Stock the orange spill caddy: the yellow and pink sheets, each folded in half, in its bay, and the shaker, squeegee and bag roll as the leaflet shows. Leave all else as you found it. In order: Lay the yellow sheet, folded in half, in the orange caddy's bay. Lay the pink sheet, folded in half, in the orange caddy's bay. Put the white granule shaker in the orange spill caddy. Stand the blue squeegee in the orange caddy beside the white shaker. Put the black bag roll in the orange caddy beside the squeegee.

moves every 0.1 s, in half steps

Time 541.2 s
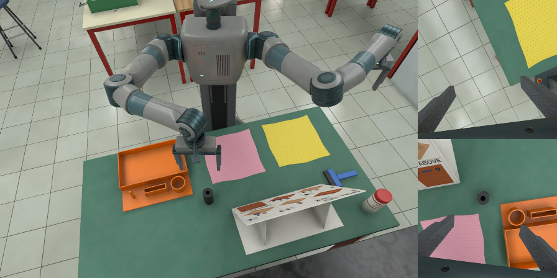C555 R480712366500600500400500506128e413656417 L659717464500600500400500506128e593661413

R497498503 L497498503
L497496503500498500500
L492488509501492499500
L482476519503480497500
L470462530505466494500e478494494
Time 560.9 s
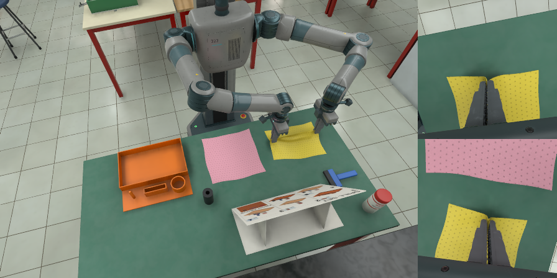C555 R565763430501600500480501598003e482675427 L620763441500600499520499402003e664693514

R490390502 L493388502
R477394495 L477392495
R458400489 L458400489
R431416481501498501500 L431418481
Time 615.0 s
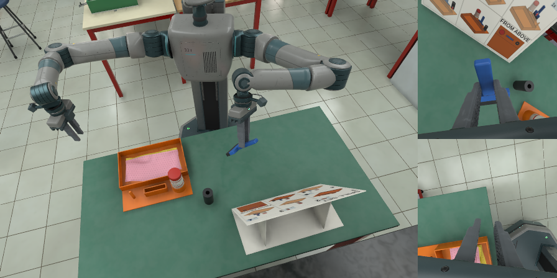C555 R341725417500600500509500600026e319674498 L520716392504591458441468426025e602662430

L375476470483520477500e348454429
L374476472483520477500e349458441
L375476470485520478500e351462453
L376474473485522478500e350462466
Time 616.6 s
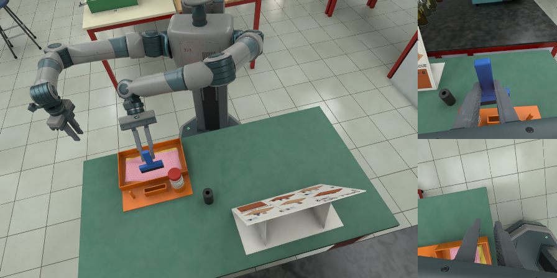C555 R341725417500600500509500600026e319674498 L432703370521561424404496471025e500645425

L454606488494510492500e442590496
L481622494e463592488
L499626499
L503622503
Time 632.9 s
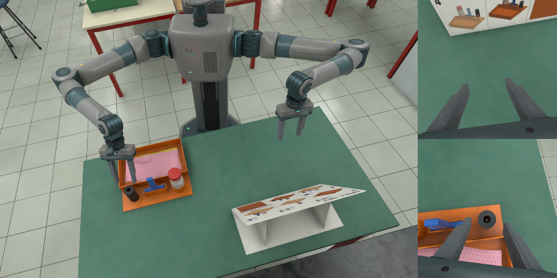C555 R399738367499591458400500502062e341677457 L572724406504599485403500476072e636669468

R469386540e479446535
R445404555
R429430563
R432452557
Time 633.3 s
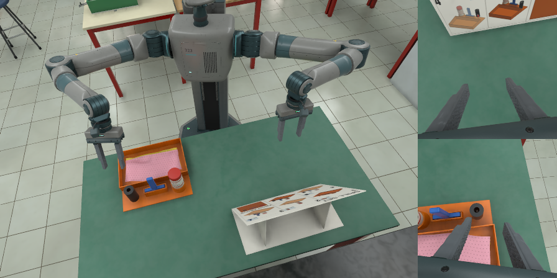C555 R391722375499591458400500502062e335669466 L572724406503599485403500476072e636669468

R452472540
R475486521
hold
hold
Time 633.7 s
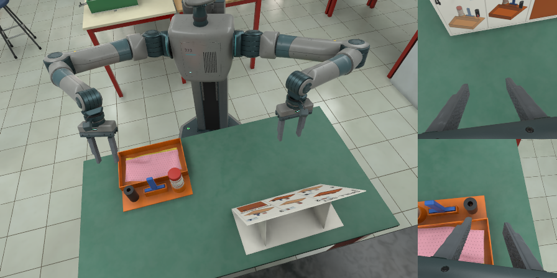C555 R385719380499591458400500502062e331669472 L572724406504599485403500476072e636669468

hold
hold
hold
hold
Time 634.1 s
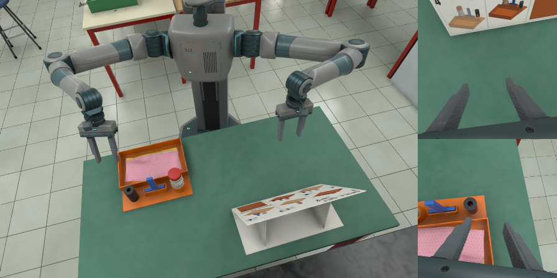C555 R385719380499591458400500502062e331669472 L572724406504599485403500476072e636669468

hold
hold
hold
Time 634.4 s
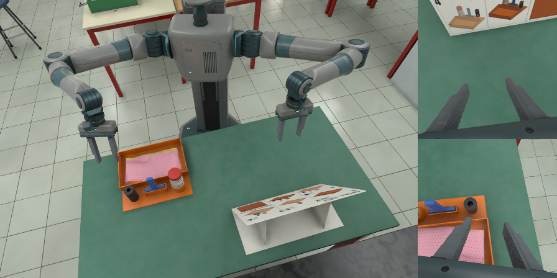C555 R385719380499591459400500502062e331669472 L572724406504599485403500476072e636669468

R499498501
done
